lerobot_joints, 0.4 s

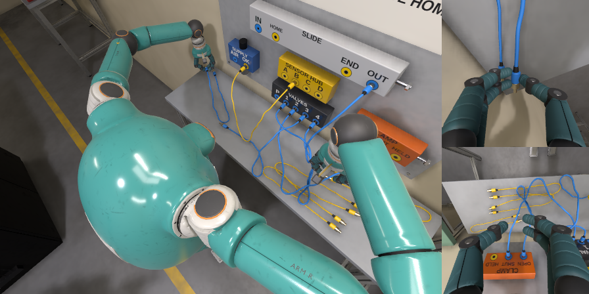R joints 95 105 -71 133 105 -84 -40, 338 -332 1054, 12 -1 -99, 0 100 -1, 24, tips 0 -21 145, 12 20 146, -12 20 146. L joints 66 71 -65 74 84 -72 -14, 530 452 834, 7 5 -100, -85 53 -4, 9, tips 0 14 144, 12 -13 146, -12 -12 146. Torso joints 474. Base. Camera 11 -368 1675, 26 44 -86, 72 -68 -13
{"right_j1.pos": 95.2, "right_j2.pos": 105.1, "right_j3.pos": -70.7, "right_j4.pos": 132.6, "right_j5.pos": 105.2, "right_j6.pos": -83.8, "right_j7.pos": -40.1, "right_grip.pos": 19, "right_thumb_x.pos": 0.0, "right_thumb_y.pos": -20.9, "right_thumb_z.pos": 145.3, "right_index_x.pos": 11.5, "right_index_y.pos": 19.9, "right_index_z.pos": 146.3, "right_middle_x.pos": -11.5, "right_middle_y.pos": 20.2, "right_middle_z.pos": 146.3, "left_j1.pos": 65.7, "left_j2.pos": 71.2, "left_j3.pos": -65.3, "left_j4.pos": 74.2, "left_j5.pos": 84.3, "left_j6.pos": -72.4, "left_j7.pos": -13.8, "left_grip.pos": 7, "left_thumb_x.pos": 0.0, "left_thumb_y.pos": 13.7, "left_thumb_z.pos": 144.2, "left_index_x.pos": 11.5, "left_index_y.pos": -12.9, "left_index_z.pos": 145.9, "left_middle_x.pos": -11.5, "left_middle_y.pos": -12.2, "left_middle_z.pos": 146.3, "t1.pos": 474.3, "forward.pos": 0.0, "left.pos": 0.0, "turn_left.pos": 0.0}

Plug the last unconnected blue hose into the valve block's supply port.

{"right_j1.pos": 95.2, "right_j2.pos": 105.1, "right_j3.pos": -70.7, "right_j4.pos": 132.6, "right_j5.pos": 105.2, "right_j6.pos": -83.8, "right_j7.pos": -40.1, "right_grip.pos": 19, "right_thumb_x.pos": 0.0, "right_thumb_y.pos": -21.2, "right_thumb_z.pos": 145.4, "right_index_x.pos": 11.5, "right_index_y.pos": 19.8, "right_index_z.pos": 146.2, "right_middle_x.pos": -11.5, "right_middle_y.pos": 20.3, "right_middle_z.pos": 146.3, "left_j1.pos": 69.0, "left_j2.pos": 76.3, "left_j3.pos": -63.1, "left_j4.pos": 91.0, "left_j5.pos": 84.9, "left_j6.pos": -78.7, "left_j7.pos": -10.3, "left_grip.pos": 0, "left_thumb_x.pos": 0.0, "left_thumb_y.pos": -5.3, "left_thumb_z.pos": 135.3, "left_index_x.pos": 11.5, "left_index_y.pos": 2.0, "left_index_z.pos": 139.5, "left_middle_x.pos": -11.5, "left_middle_y.pos": 3.8, "left_middle_z.pos": 138.8, "t1.pos": 474.3, "forward.pos": -0.2, "left.pos": 0.0, "turn_left.pos": 0.0}
